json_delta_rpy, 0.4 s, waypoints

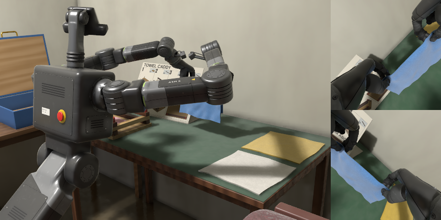R 567 -302 972, -1 0 -100, 100 8 -1, 1, tips 18 44 122, 24 62 126, 7 60 125, -10 43 56, -22 42 51. L 585 -113 972, 0 0 -100, -96 27 0, 0, tips 17 -44 121, 24 -60 125, 5 -57 125, -10 -43 56, -22 -42 51. Base. Camera -719 -1086 1349, 73 62 -29, 64 -77 -3

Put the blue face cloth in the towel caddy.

{"right": {"position": {"x": 1.7, "y": -2.2, "z": -2.4}, "rotation": {"roll": 0.0, "pitch": 0.2, "yaw": -0.1}, "grip": 0.00, "thumb": {"thumb_x": 0.8, "thumb_y": 20.4, "thumb_z": -10.3}, "index": {"index_x": -1.9, "index_y": -16.0, "index_z": -6.1}, "middle": {"middle_x": -1.3, "middle_y": -13.8, "middle_z": -6.9}, "ring": {"ring_x": -0.1, "ring_y": 0.3, "ring_z": -0.3}, "little": {"little_x": 0.7, "little_y": -0.8, "little_z": 0.5}}, "left": {"position": {"x": 1.5, "y": -0.4, "z": -2.7}, "rotation": {"roll": 0.2, "pitch": 0.2, "yaw": 0.1}, "thumb": {"thumb_x": 2.2, "thumb_y": -20.1, "thumb_z": -10.1}, "index": {"index_x": -3.0, "index_y": 15.9, "index_z": -6.2}, "middle": {"middle_x": -0.5, "middle_y": 11.6, "middle_z": -5.4}, "ring": {"ring_x": 0.1, "ring_y": 0.3, "ring_z": 0.2}, "little": {"little_x": 0.4, "little_y": 0.0, "little_z": 0.1}}, "base": {"forward": -45.8, "left": 45.8, "turn_left": 0.0}}
